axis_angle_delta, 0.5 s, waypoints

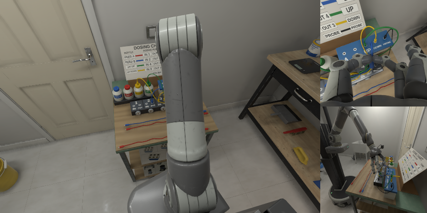R 658 -391 1002, 50 -42 -76, -64 -77 0, 0, tips 0 -15 158, 30 95 176, 0 5 161, -30 95 176. Base. Head -28 50. Camera 9 122 1665, 57 -30 -77, -46 -89 0

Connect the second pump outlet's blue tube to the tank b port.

position: 4.4 1.2 -0.1; rotation: -0.54 -0.41 -0.74 31.9; thumb: 0.0 1.6 -1.1; middle: 0.0 -2.6 -2.0; ring: 0.0 0.0 0.0
